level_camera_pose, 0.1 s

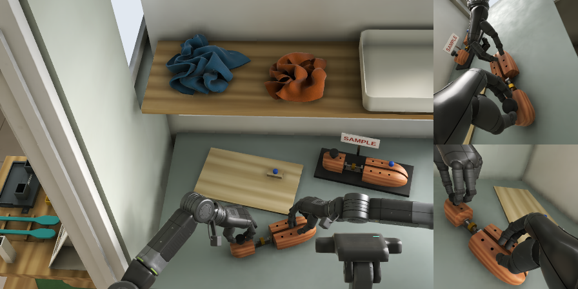R 110 1525 926, -39 91 -13, -63 -16 76, 13, tips 15 33 125, 24 61 125, 6 61 125, -10 40 66, -21 39 60. L -57 1505 887, 0 100 0, -95 0 -30, 25, tips 16 -26 124, 23 -66 125, 6 -66 125, -10 -40 59, -22 -40 54. Base. Camera 1580, -6 77 63, 100 8 0
R528881481461591487437484576013t500500500i500500500m500500500r500500500l500500500 L486876472500600500405500470025t500500500i500500500m500500500r500500500l500500500 B500500500

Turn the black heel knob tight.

R528883481462591487437485576020t497493500m500500499 L486877472500600500421500439026i500498500m500497500l501500500
